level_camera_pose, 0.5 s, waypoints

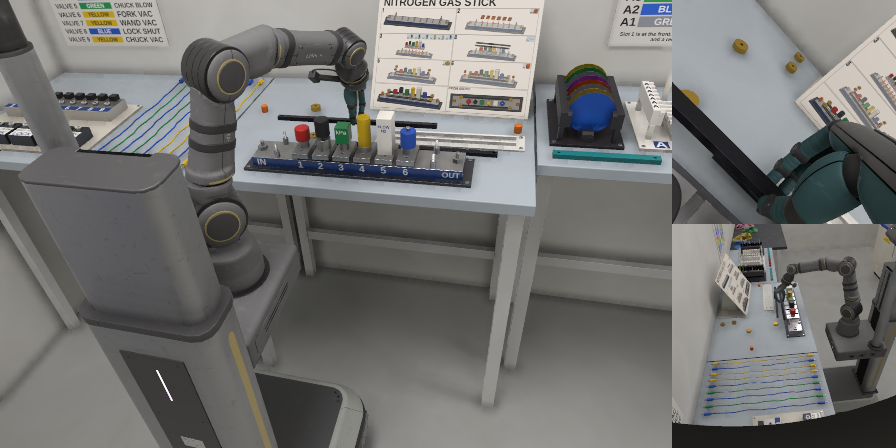R -7 565 1122, -5 99 -10, 26 11 96, 10, tips 13 25 104, 18 47 106, 3 48 105. Base. Camera 1509, -6 62 79, 100 9 0
R498641530495599490526511596010t500500500i500500500m500500500 B500500500

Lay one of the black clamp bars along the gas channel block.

R500643524494599489526513596000t501511497i500492497m500497498
